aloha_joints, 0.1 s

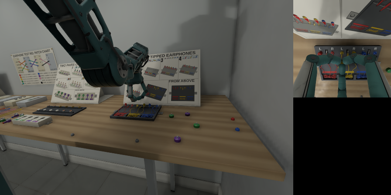R joints -60 29 77 33 -81 124, 278 466 45, 2 3 -100, 47 -88 -2, 6, tips 0 -12 136, 9 5 136, -10 6 136. Torso joints 685. Base. Camera 195 -172 255, 20 93 -30, 97 -24 -10
[-1.053, 0.502, 1.343, 0.576, -1.414, 2.161, 0.04, 0.000, -0.012, 0.136, 0.009, 0.005, 0.136, -0.010, 0.006, 0.136, 0.685, 0.000, 0.000, 0.000]

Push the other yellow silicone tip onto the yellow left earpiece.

[-1.051, 0.522, 1.255, 0.583, -1.358, 2.122, 0.00, 0.000, -0.010, 0.135, 0.006, 0.004, 0.133, -0.006, 0.003, 0.133, 0.685, 0.000, 0.000, 0.000]
